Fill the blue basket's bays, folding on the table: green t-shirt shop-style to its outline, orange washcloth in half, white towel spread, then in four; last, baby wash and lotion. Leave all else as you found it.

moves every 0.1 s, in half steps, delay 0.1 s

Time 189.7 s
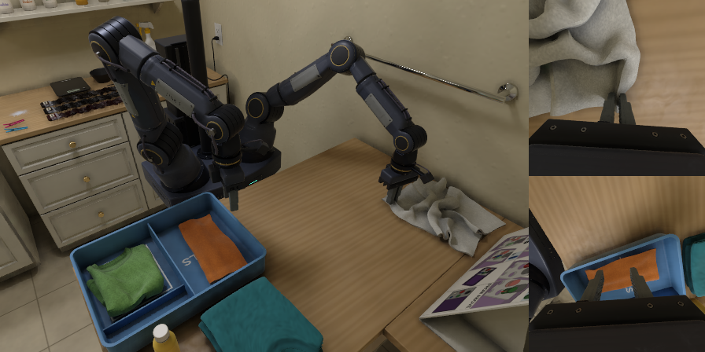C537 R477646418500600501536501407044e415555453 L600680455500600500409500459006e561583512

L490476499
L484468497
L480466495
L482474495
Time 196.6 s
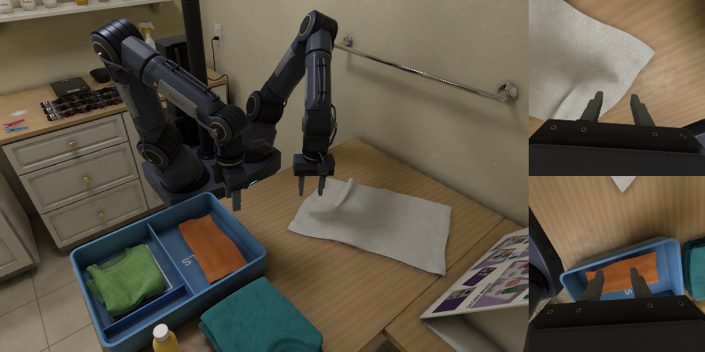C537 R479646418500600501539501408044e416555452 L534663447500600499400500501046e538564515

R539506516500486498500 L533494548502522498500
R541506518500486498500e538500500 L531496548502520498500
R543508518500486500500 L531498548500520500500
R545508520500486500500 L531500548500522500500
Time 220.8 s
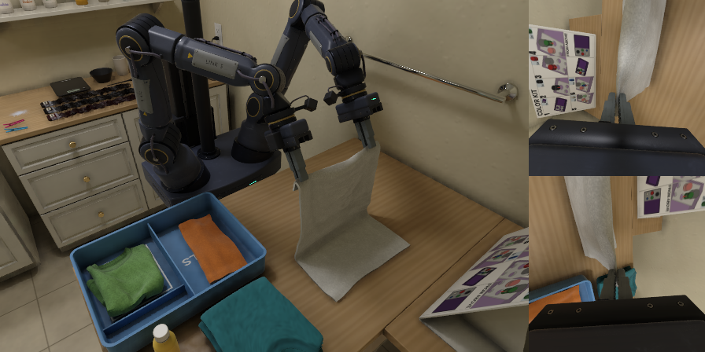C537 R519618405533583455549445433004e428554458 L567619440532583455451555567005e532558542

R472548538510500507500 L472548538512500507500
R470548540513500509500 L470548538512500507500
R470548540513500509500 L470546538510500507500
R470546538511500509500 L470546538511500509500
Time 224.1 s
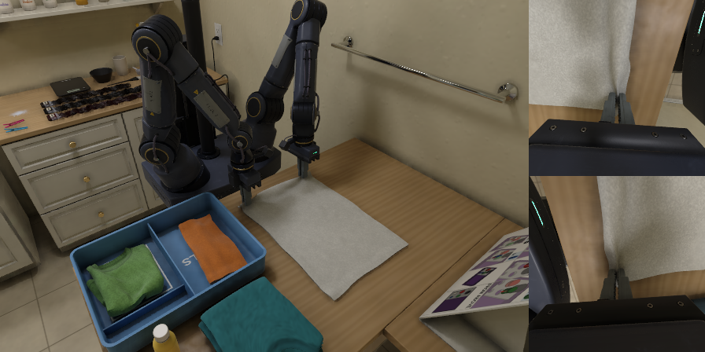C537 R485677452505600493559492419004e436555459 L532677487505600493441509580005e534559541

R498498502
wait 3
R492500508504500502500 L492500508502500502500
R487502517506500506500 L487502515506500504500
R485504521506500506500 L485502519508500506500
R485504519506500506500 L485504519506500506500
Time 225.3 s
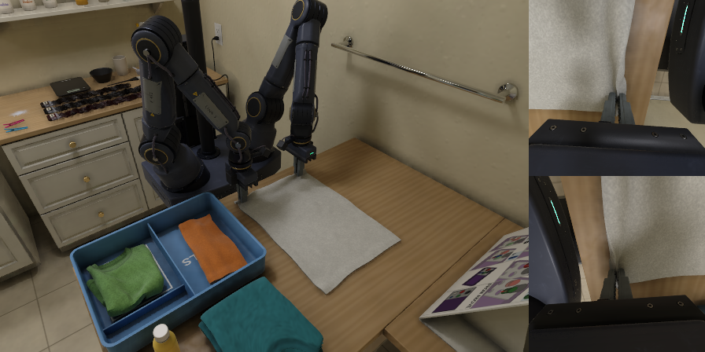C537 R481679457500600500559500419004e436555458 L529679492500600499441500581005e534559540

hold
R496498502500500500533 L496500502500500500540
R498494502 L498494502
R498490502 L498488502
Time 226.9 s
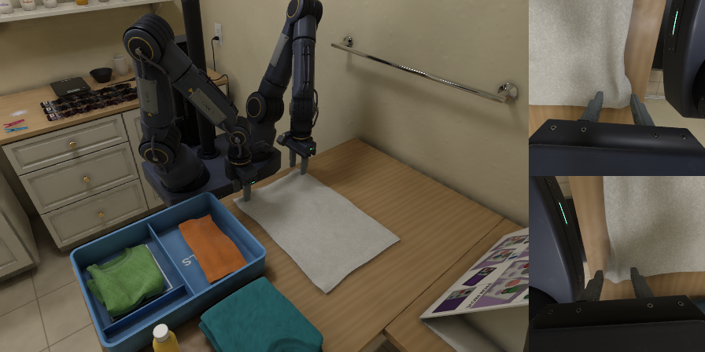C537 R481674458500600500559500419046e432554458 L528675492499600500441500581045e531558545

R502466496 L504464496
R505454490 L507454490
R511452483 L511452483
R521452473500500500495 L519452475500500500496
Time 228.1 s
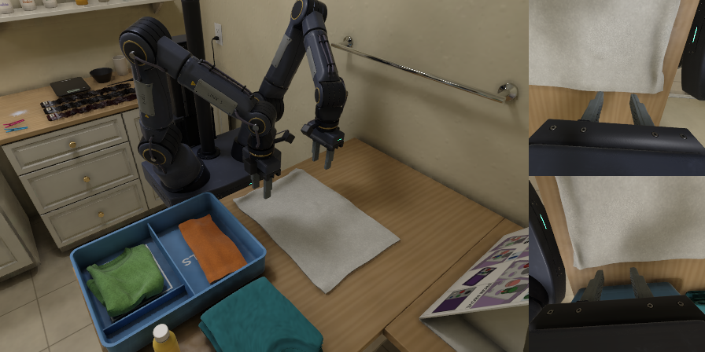C537 R498653436500600501559501419044e431555454 L545654470499600500441500581044e534559541

R550494433 L552494433500500498500
R550498431 L552498433
R550502431 L552502433
R550506433 L550506433
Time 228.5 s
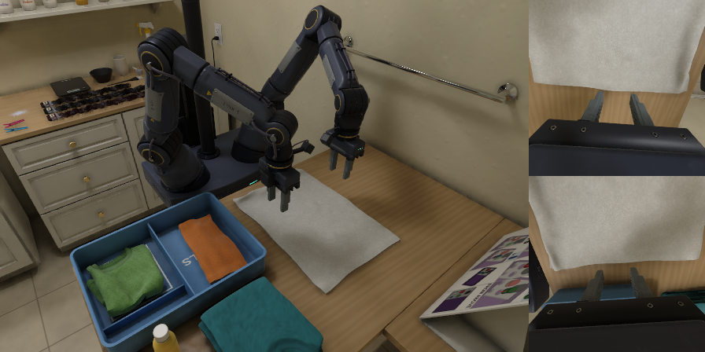C537 R509652421500600501559501419044e442560449 L557653456500600500441500581044e543564529

R550508433 L550508433
R549512435 L549510435
R547514437 L547512437
R547516439 L545516439
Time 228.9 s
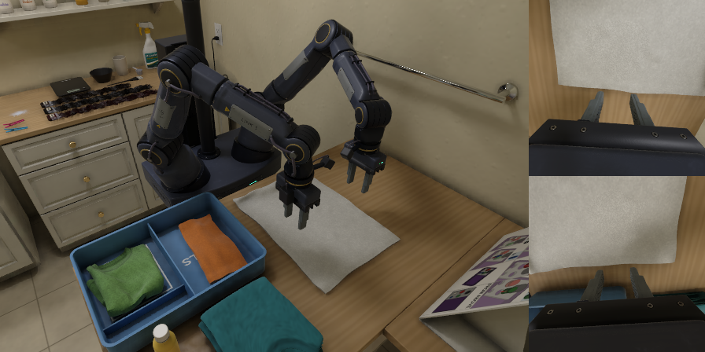C537 R519655407500600501559501419044e453567442 L567655442500600500441499581044e550571516

R543516442 L545518441
R539518448 L541518448
R537520450 L537518450
R534520454 L534520454
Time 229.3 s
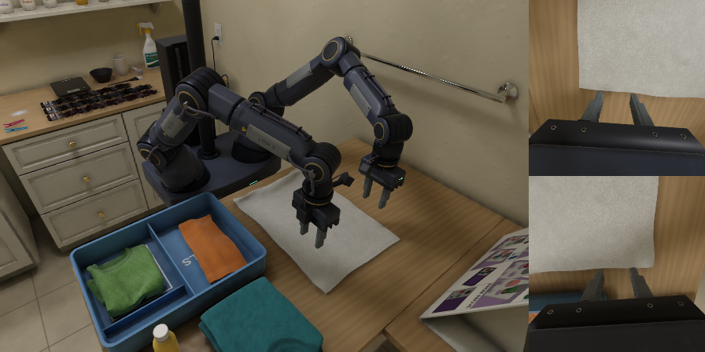C537 R528659395500600501559501419044e463577435 L577659430500600500441499581044e554580505

R530518458 L530520458
R526518463 L526518465
R522516469 L522514471
R511510483 L513508483
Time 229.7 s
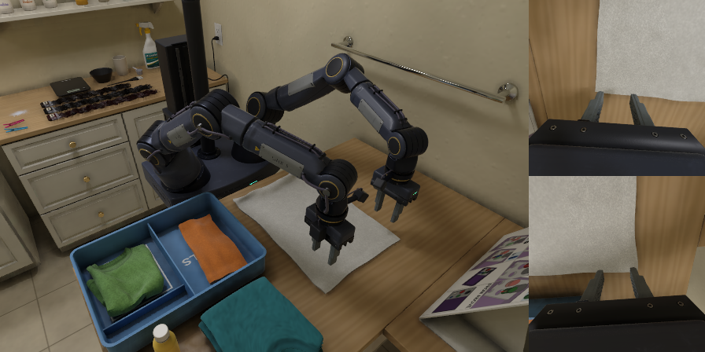C537 R535663386500600501559501419044e470588430 L583663422500600500441500581044e556589495

R504502496
hold
hold
R498516496 L500516498
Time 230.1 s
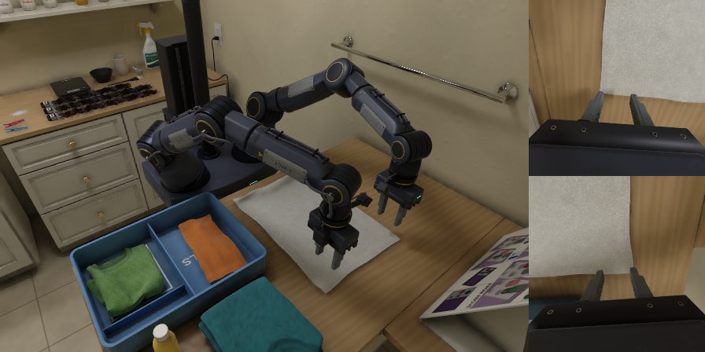C537 R536663385500600500559500419044e472591429 L584664420500600500441500581044e557591493

R498532492 L502532494
R497538490 L502540494
R498534492 L502534496
R498532494 L502530496
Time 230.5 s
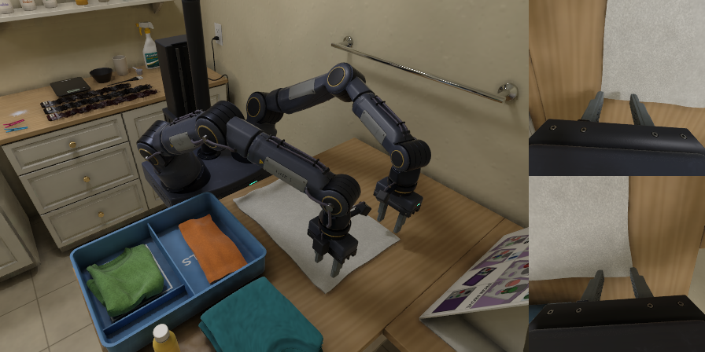C537 R536670383500600501559501419044e473594427 L585670419500600500441500581044e557594491

R498532494 L502532496
R498530496 L500530496
R496528498 L498530500
R496524502 L496522502
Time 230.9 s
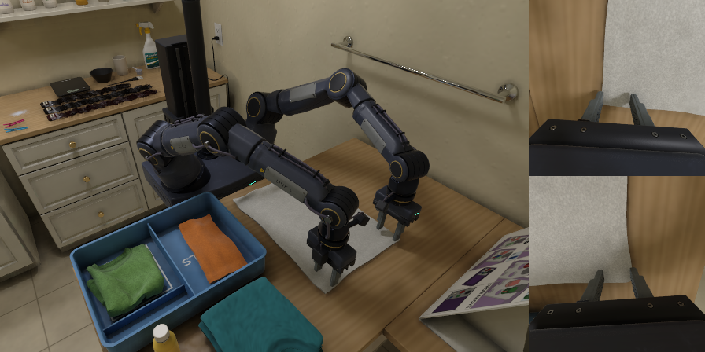C537 R536677382500600501559500419044e474597426 L585677418500600500441500581044e558597489

R498520502 L496518502
R498514502 L498512500
R498508500 L500510500
R500504498 L500506498
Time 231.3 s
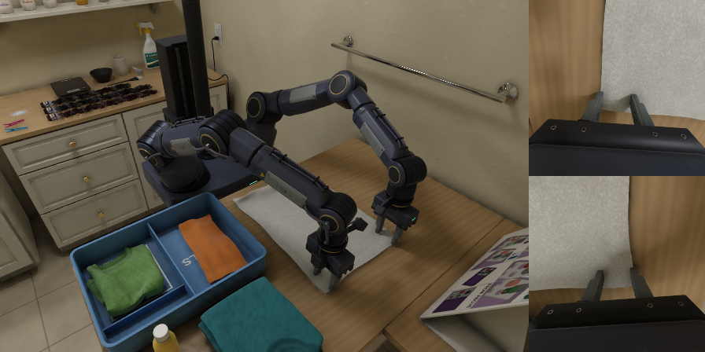C537 R536680382500600500559500419044e474598425 L585680418500600500441500581044e559599489

R502504496498500498500 L502506496498500498500
R504502492496500498500 L506504492
R505502490496500498500 L507504490496500496500
R509502487496500496500 L509504487494500496500
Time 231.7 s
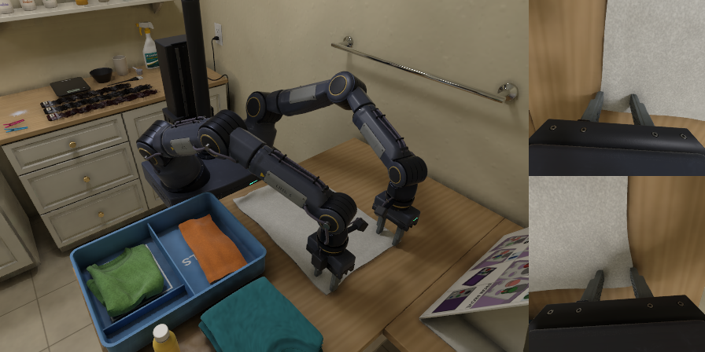C537 R537680381501600499559499419044e474598425 L586680417501600499441501581044e559599488

R511500485494500494500 L509502485494500496500
R511500483494500494500 L511502483494500494500
R509500483494500496500 L511502483494500494500
R509500483494500496500 L511502485492500494497
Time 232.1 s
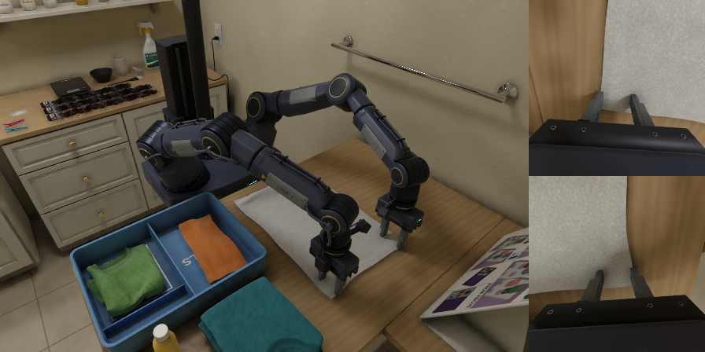C537 R539680378504600496559494419044e475600425 L588680414503600495441506580044e559600487

R511500483492500494500 L511502483492502494496
R511500483492500494500 L513502483494502494509
R509500485494500494500 L511502483494500494500
R509500485494500496500 L511502485494500494500
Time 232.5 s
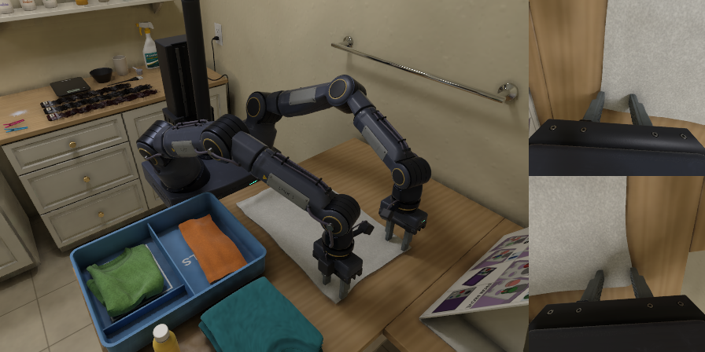C537 R541679375507599491559489420044e476601425 L591680411506599491442510581041e559601487

R507500488494500496500 L509502487494500494500
R507502490 L508502492
R504502492 L504504494496500498500
R502502496498500498500 L502504496
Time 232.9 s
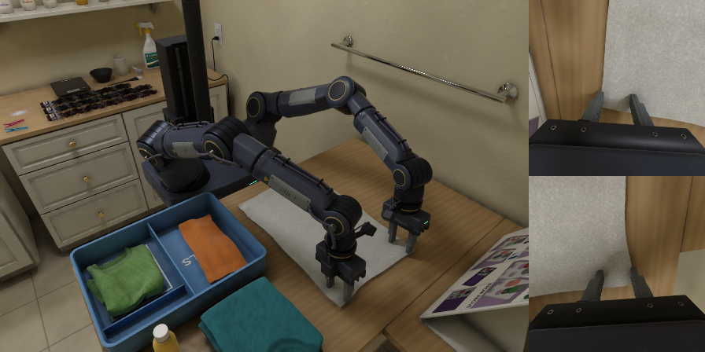C537 R543679372508599489558486420044e476603424 L592679408508599488442514580044e558602486

L500504498498500498500
L500504500
hold
R498502500
R494504504504500502500 L494506506502500502500
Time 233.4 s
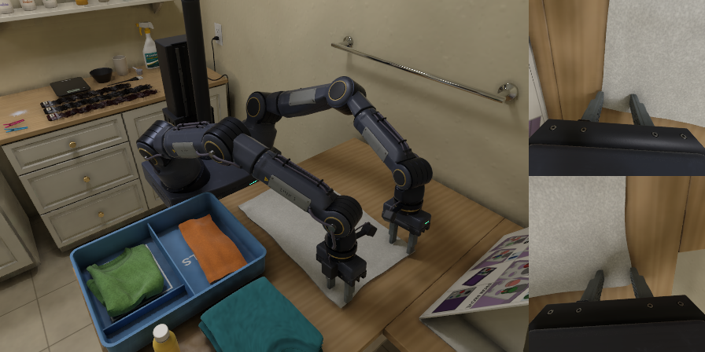C537 R543679372509599488558485420044e476603425 L592679408509599488442515580043e558602486

R489504511508500506500 L491508513506500506500
R485506517511500509500 L485508519513500509500
R483506523513500509500 L483508523515500509500
R483506523513500509500 L483508521513500509500
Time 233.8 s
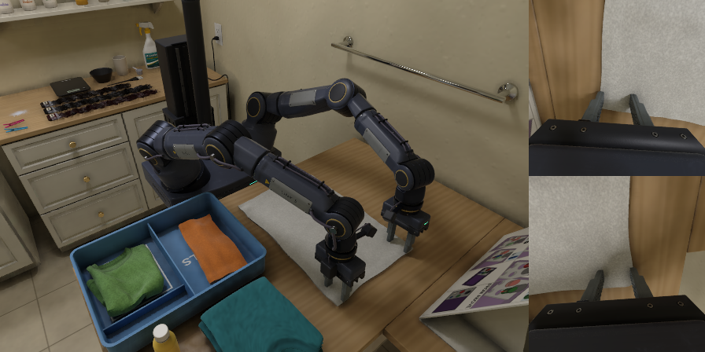C537 R542680374504600494559492419044e477604424 L591680410504600494441507581043e558603485

R485506519510500507500 L487508519510500507500
R491506513506500506500 L491508513
R494504506
L496506504502500502500
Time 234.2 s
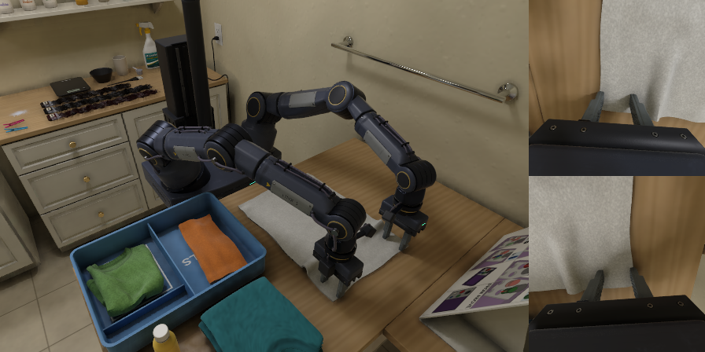C537 R540680377500600500559500419044e477606423 L589680413500600499441501581043e558605484

R496504502502500500494 L496506504502500502495
hold
L496506504500500500494
hold
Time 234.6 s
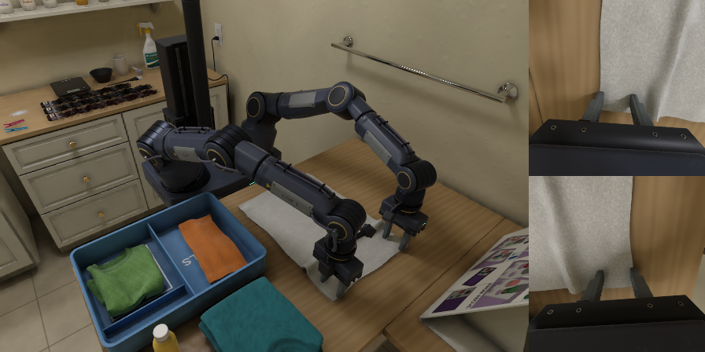C537 R540680377500600500559500419040e477607423 L589680413500600500441500581043e558605483

hold
hold
R498504502500500500494 L498506502500500500495
hold
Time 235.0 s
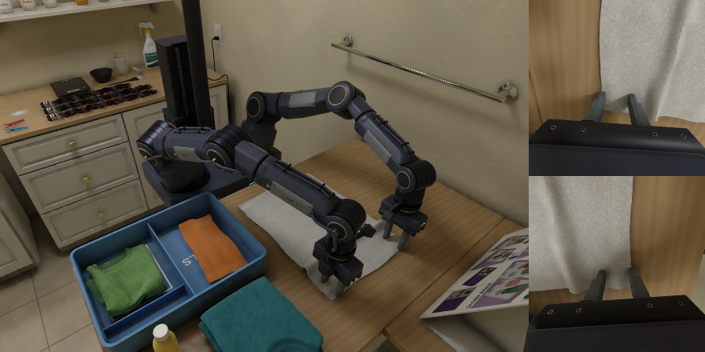C537 R539680377500600501559500419033e477607423 L589680413500600500441500581033e558605484

hold
hold
R498504502500500500495 L498506502500500500494
hold
R496504502500500500494 L498506502500500500494
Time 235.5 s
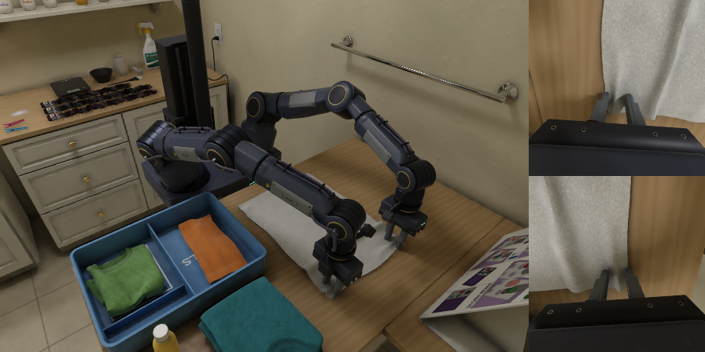C537 R539680377500600500559500419028e477607423 L589680413500600499441500581027e558605484

hold
hold
hold
R498504502500500502494 L498506502502500500494
hold
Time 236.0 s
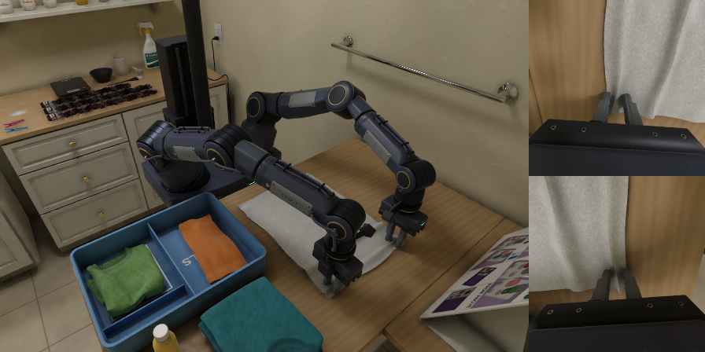C537 R539680377501600500559500419022e477606423 L589680413500600499441500581022e558605484

hold
hold
R498504502500500500494 L498506502500502500494
hold
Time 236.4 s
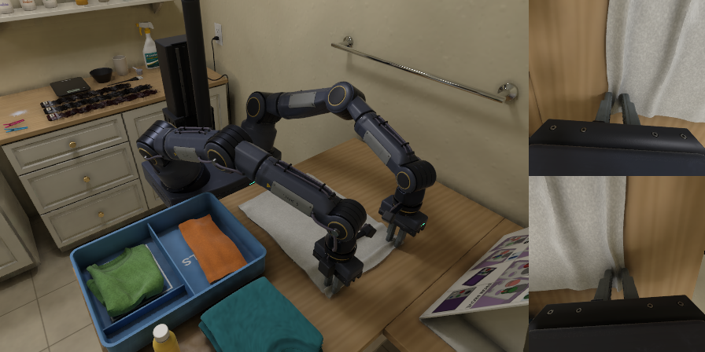C537 R539680377500600500559500419016e478607423 L589680413500600500441500581016e558605483

hold
hold
R498504502500500500497 L498506502500500500496
R498504502500500500497
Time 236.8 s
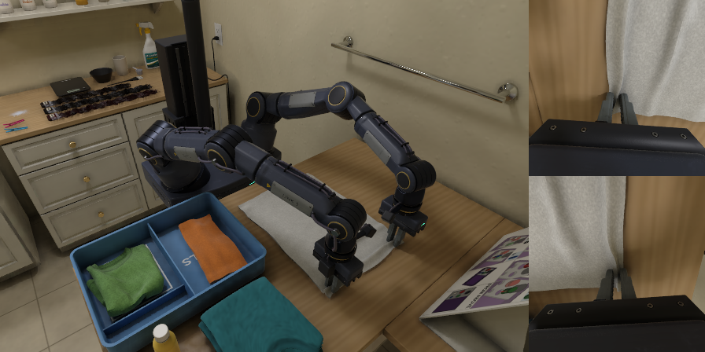C537 R539680377500600500559500419007e478607423 L589680413500600500441500581008e558605483

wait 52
R496500502 L498502504
R494492504498500498500 L496496504498500498500
R492484508496500496500 L494486508496500498500
R491474513496500496495 L491476515496500498500
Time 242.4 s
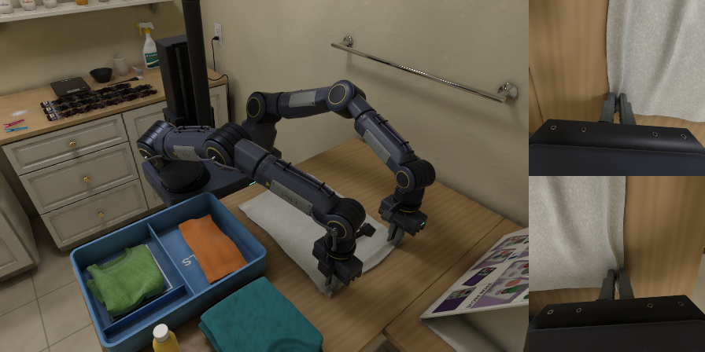C537 R539680378501600500559499419007e477605423 L588680413501600499441501581007e558604484

R487468517496500496500e489456519 L487470519496500496500
R483466521496500498500e485452521 L483466521496500496500
R485472519496500498500e485460517 L485470519
R491484511
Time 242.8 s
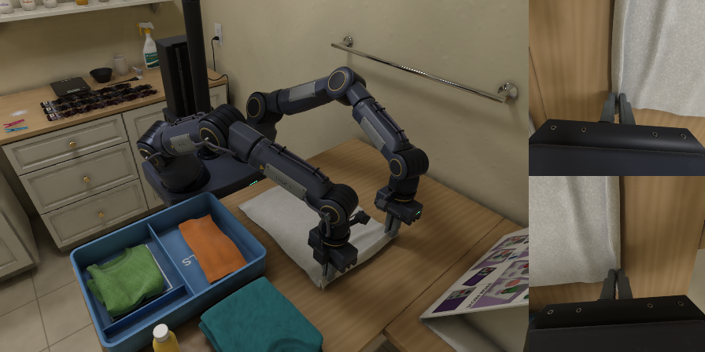C537 R537673381503600497559496419004e474595427 L586674417503600496441505581006e558596490

hold
hold
hold
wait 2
L498498502
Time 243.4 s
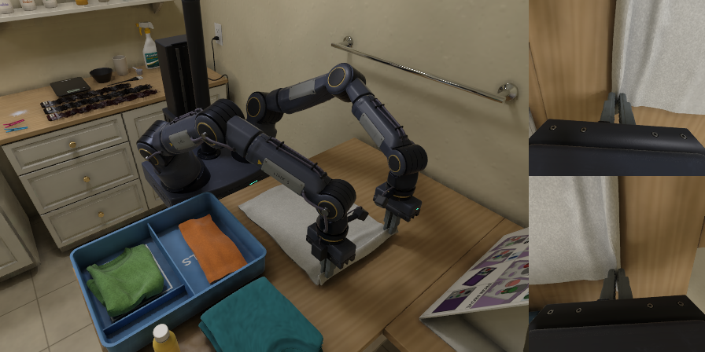C537 R536673382503600496559495419004e473593428 L586673417503600496441505581006e558594491

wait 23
R494488506498500498500 L494488506498500498500
R493478512496500496500 L491478511496500496500
R489470515494500496500 L489470515494500496500
R489472515494500496500 L489470515494500496500
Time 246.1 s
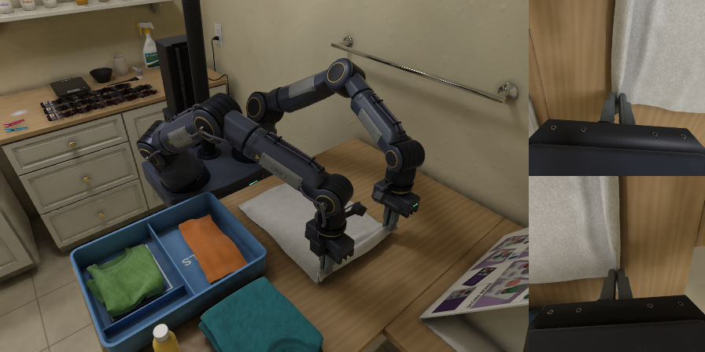C537 R536670383504600494559493419004e471590429 L585670419504600494442507581006e557591493

R487472517494500496500 L487470517494500496500e500474530
R483470519494500494500 L483470521494500494500
R481470523494500494500 L481470523494500494500
R479470525494500494500 L479470525494500496500
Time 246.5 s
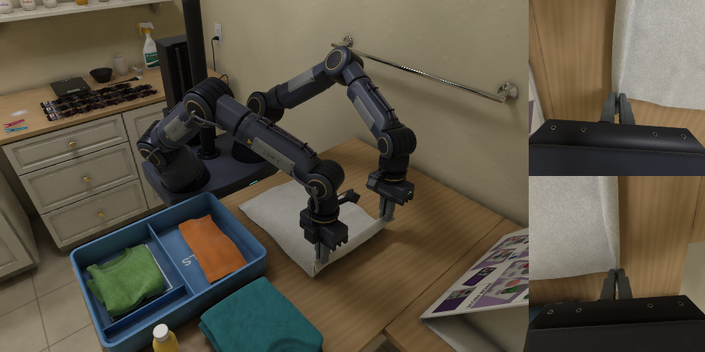C537 R533664386508599490558487420004e467582433 L582664422507599490442513580006e557585500

R479470527494500496500 L479470527494500496500
R480468529494500494500 L480468529494500494500
R478466529492500494500 L478466529494500494500
R476466529492500494500 L476466529492500494500
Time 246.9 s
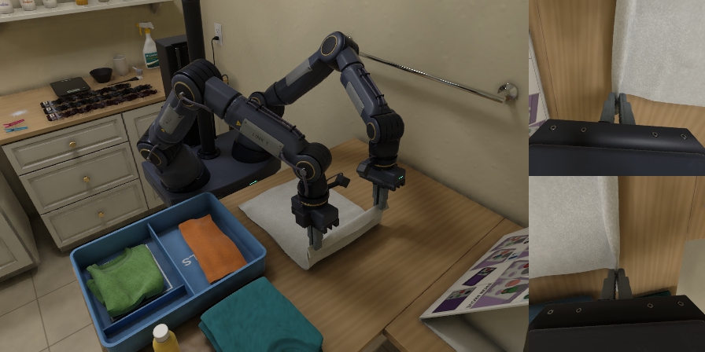C537 R529658392511598486558482420004e460573438 L578658428511598485442518580006e554577508

R476466531492500494500 L476466531492500494500
R476466531492500494500 L476466533492500494500
R476464531492500492500 L476464533492500494500
R474464531492500492500 L476462533492500494500
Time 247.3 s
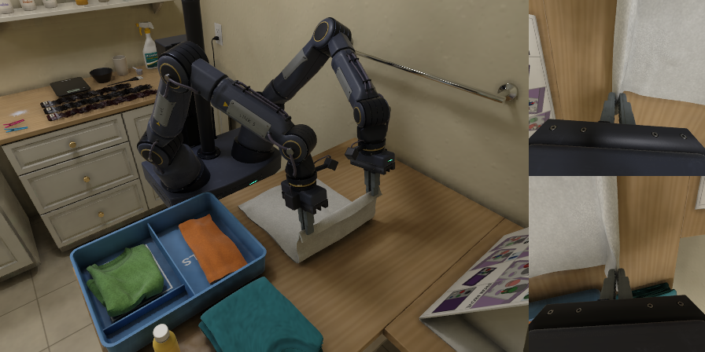C537 R524651398515597480557475422004e453565444 L573652434515597479443526578006e549570518

R474462533492500494500 L474462533492500494500
R474462535490500495500 L472464534492500492500
R472470538490500495500 L472470538492500492500
R468478540492500492500 L468476540492500494500
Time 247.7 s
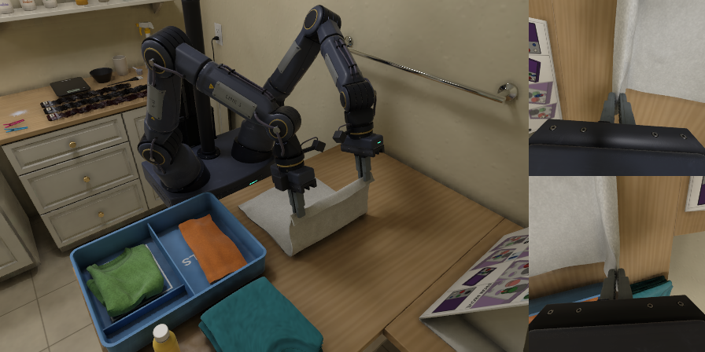C537 R519644405519594473555467424004e443559451 L568644441519594473445533576006e543564528

R466488544492500492500 L466488544492500494500
R466498544492500492500 L466498544492500492500
R468510542490500495500 L468510544492500492500
R468518540490500495500 L468518540492500494500
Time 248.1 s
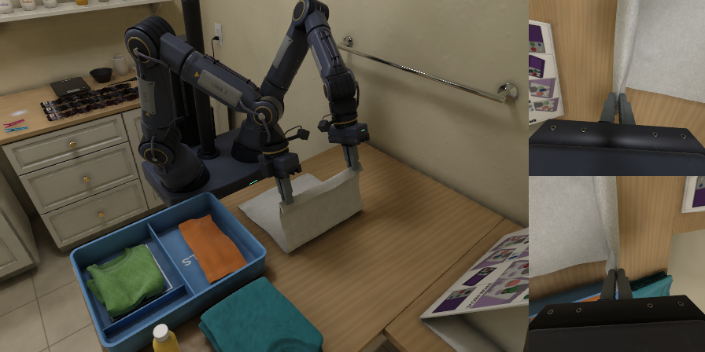C537 R513642414524592468554460426004e433555457 L562643450524591467446541574006e535559539

R470526540492500494500 L470528538492500494500
R472532538494500494500 L474532535494500494500
R474536533496500496500 L474536535496500496500
R474536531e501498522 L474536533
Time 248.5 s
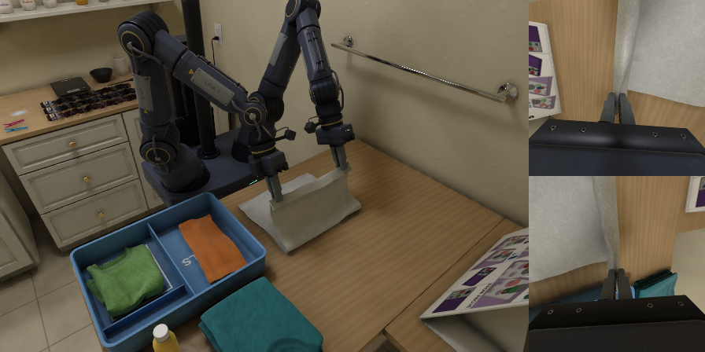C537 R507648422527589463552454428004e428553461 L556649457527589463448546572006e530557546

R476536531 L474536533
R476536533 L476534533
R476534531 L476534531
R476534531 L476534531
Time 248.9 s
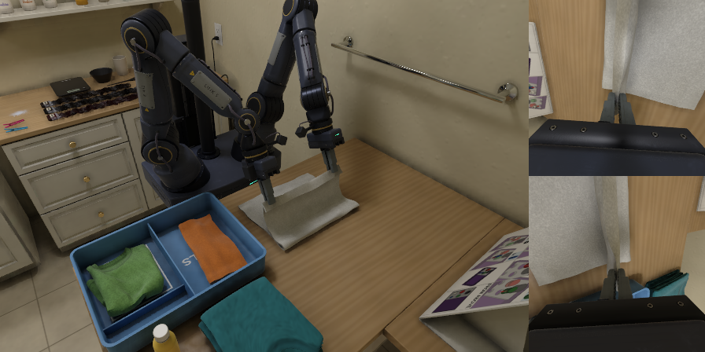C537 R502656428528589463552454428004e429553465 L551656464528588462448547571006e528557548

R476532529 L476532531
R476532531 L478532531
R478530529 L478532529
R479530527 L479530527
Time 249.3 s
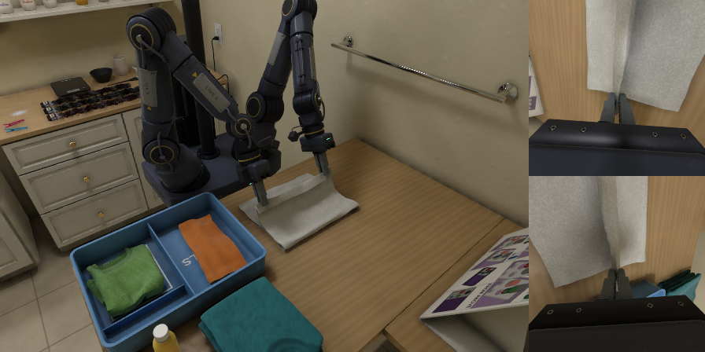C537 R498663435528589463552454428004e431553469 L547663470528588462448547571006e527557549

R479530527 L479528527500500500495
R479528527 L479528525
R479526525 L479526525
R481524523 L481524523
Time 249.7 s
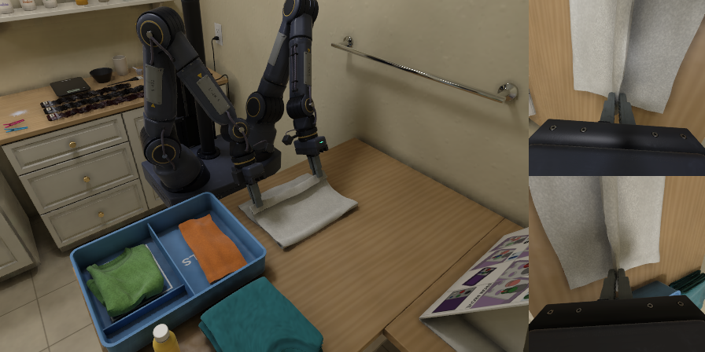C537 R493670441528589463552454428004e436553477 L543670476527588462448547572004e528557547

R483522521 L483522523
R483520521 L483522521
R485520519 L485520519
R487518517 L487518517
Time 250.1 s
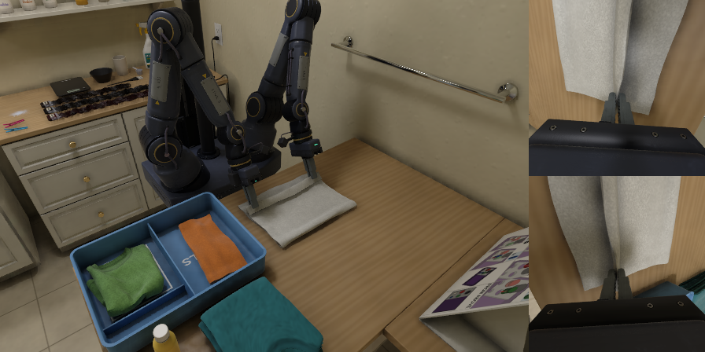C537 R491674444527589463552454428004e439554482 L540675480527588462448547572004e530557545

R491510511 L493510510
L496502504
hold
hold
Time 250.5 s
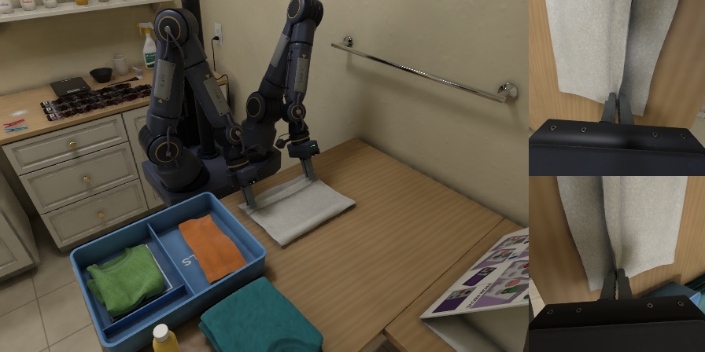C537 R489676446528589463552454428004e442555488 L539677482527588462448547572004e531558543

R498498502500500500514 L498498502500500500514
R498498502502500502518 L496498502502500502518
R494500504506500506500 L494500506508500506500
R492502506510500507500 L494500506512500507500
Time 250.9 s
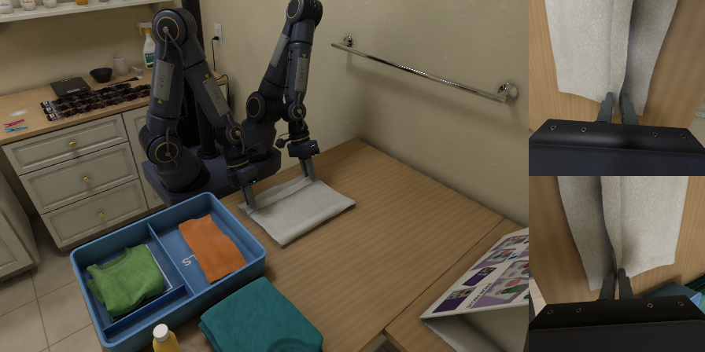C537 R489676446527589464552455428013e441555486 L538677482526589463448545572020e531558544

R491502511515500511500 L491500511515500509500
R489502515519500513500 L487502515517500513500
R485502519521500515500 L485502519521500515500
R481502523523500517500 L483502523523500517500
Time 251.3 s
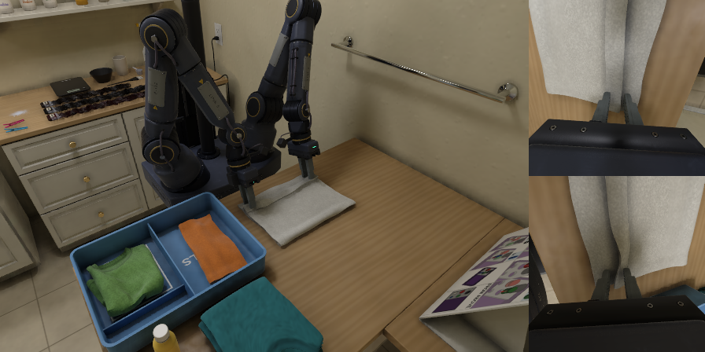C537 R487677449519595474556468423022e437554471 L537677485519595474444533576022e530557545

R481502525523500517500 L479502525523500519500
R481500525523500517500 L479502525523500519500
R481500527523500515500 L479502525523500517500
R479500527521500515500 L479500525521500515500
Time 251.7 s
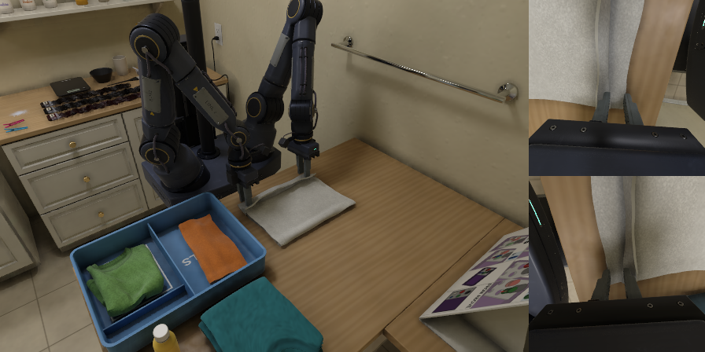C537 R484677454507599490558487420022e435555460 L533677489507599490442512580022e531558544

R481500525517500511500 L479498525515500511500
R483498521510500507504 L481496523508500508504
R485490517 L487490519
R489482513 L491482511502500500500
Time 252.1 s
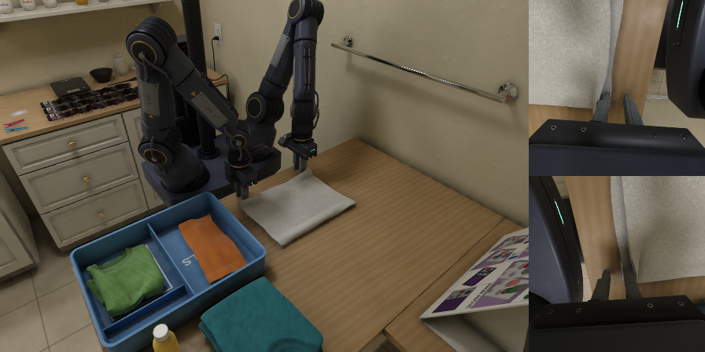C537 R480677459500600500559500419026e433555456 L529677494500600499441500581022e531558545

R494484506 L494484506
hold
hold
hold
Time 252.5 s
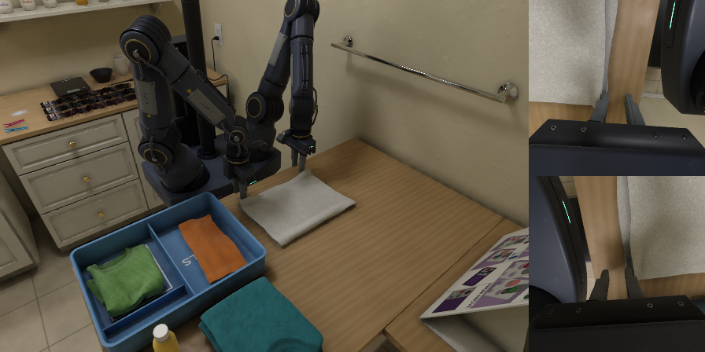C537 R480675459500600500559500419026e431555456 L529675495500600500441500581026e529557547

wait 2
R498496502500504500505 L500488498500498500500
R498494502500508500503 L500474496500494500505
R498490502500518498500 L501466490500486500500
R496490500500528498500 L505466484502478500504
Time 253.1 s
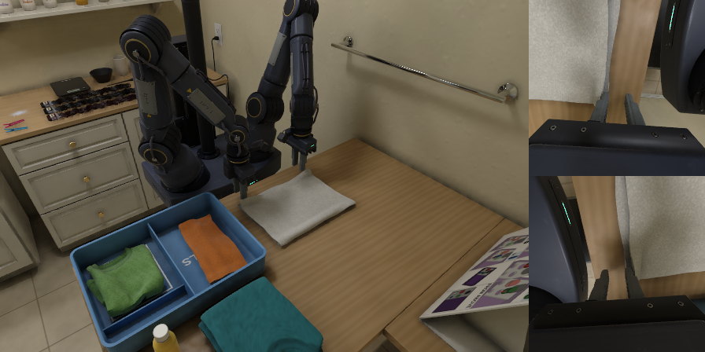C537 R480674460500600500557500417031e430555456 L529673495500600500440500580026e528557549

R496488500500532498500 L509468475502474500500
R498488500500532498503 L510470469502472500504
R500486500500532498500 L512474461502470500500
R500486500500534498505 L514476455502472500500
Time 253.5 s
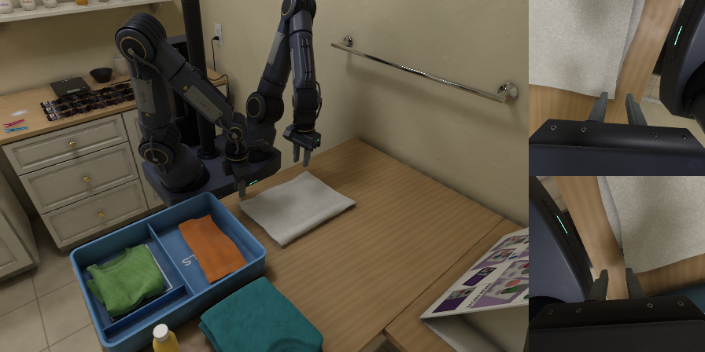C537 R479672460502600500538499408029e427554458 L531666490500600501427499568030e527557549

R500484500500532498500 L511478453502472500500
R498484498500532498506 L511480449502472500503
R500484498500532498500 L511484445502472500500
R502486498500532498500 L511486441502472498500
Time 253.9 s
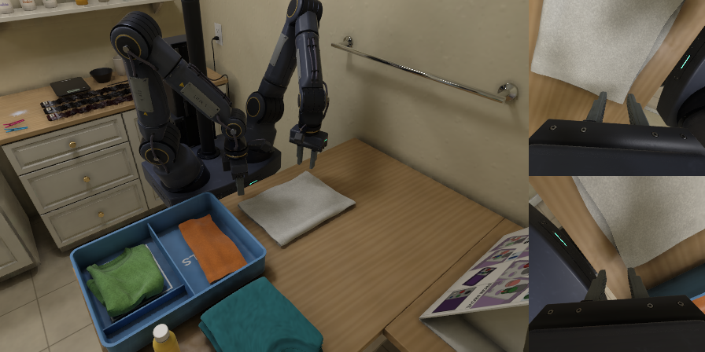C537 R479669459503600499515499401036e424553459 L533661480499600503414498551034e532558542

R504486496500532498500 L509486439500472498500
R504486494498534498503 L505488438500472500500
R506486492498534498500 L503490436500472500500
R508490492500532498500 L501492436502472500503
